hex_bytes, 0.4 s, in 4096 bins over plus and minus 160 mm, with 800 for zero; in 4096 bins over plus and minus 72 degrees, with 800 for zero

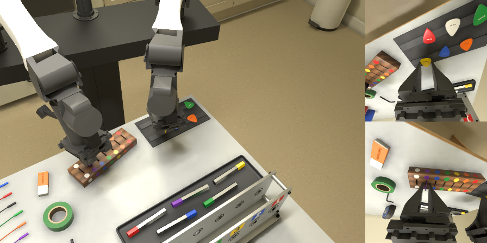R -189 670 445, 26 94 -22, 64 0 77, 14. L -13 674 565, 6 98 -16, 95 -1 31, 26. Camera 709, 5 76 65, 100 -6 0

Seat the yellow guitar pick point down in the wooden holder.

8198067F27FF80F800D158027A579382F80C7A1AB9
